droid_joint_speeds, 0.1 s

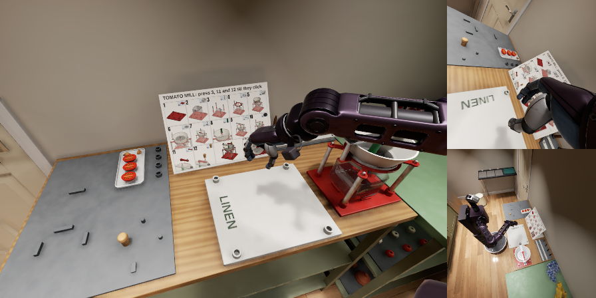R joints 120 68 -117 121 85 -50 19, 466 -200 236, 4 -4 -100, 81 58 0, 37, tips 13 15 104, 20 65 105, 5 65 105, -9 34 55, -18 33 50. Torso joints 724. Base. Head -14 41. Camera 132 -23 593, 73 -18 -66, -24 -97 0

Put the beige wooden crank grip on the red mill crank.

[-0.29, -0.56, 0.13, 0.06, -0.17, 0.21, 0.29, 0.53, 0.000, 0.000, 0.000, 0.000, 0.000, 0.000, 0.000, 0.000, 0.000, 0.000, 0.000, 0.000, 0.000, 0.000, 0.000, 0.000, 0.000, 0.000, 0.00, 0.00, 0.00]
